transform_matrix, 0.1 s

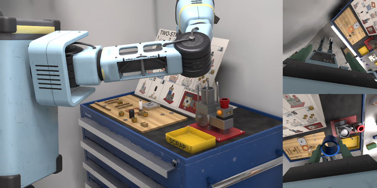R 399 -487 220, 1 1 -100, -56 -83 -1, 53. L 361 -10 478, 0 0 -100, 0 -100 0, 110. Base. Camera -997 -889 558, 88 37 -29, 37 -93 -6
right matrix: 0.827 -0.562 0.008 0.399 -0.562 -0.827 0.008 -0.487 0.002 -0.011 -1.000 0.220; gripper: 0.053
left matrix: 1.000 0.000 0.004 0.361 0.000 -1.000 0.001 -0.010 0.004 -0.001 -1.000 0.478; gripper: 0.110
base: 0.000 0.000 0.000

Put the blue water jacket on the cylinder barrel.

right matrix: 0.826 -0.563 0.006 0.377 -0.563 -0.826 0.006 -0.523 0.001 -0.008 -1.000 0.229; gripper: 0.041
left matrix: 1.000 0.000 0.004 0.361 0.000 -1.000 0.002 -0.010 0.004 -0.002 -1.000 0.478
